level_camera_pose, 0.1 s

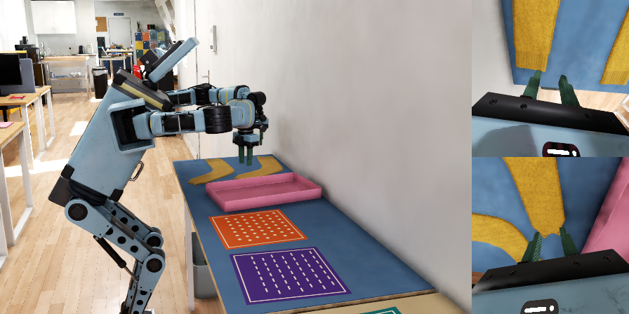R 34 516 1845, -1 100 -2, 65 -1 -76, 36. L 90 506 2143, -1 100 0, -99 -1 -11, 36. Base. Camera 589, 0 26 97, 100 1 0
R509629711499600498565499424036 L522626786499600500401499489036 B500500500

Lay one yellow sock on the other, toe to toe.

R508629711499600498565499424036 L525629785500600500401500489036
